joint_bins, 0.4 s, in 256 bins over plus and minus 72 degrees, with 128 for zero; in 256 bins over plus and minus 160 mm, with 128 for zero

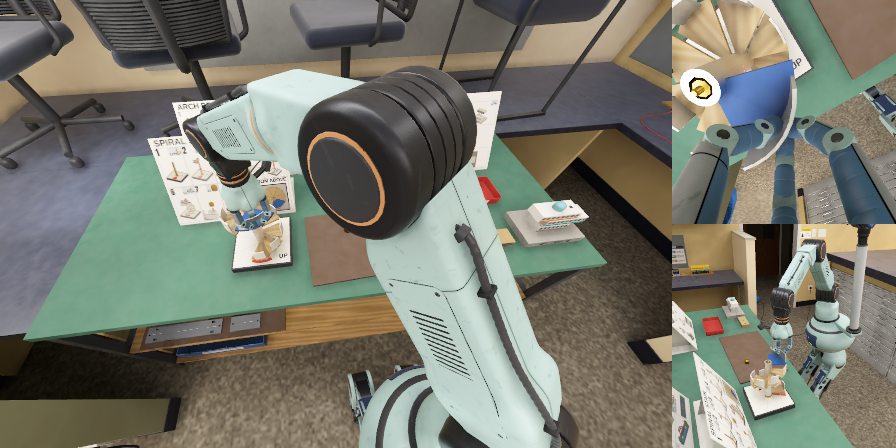R joints -39 31 81 -5 62 -164, 433 356 228, 0 0 -100, -90 -43 0, 0, tips 0 -9 146, 5 4 146, -5 4 146. Torso joints 285. Base. Camera 44 200 726, 58 -8 -81, -13 -99 0

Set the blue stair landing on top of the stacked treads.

128 128 128 128 128 128 0 128 109 141 151 142 148 105 141 148 128 128 128 128
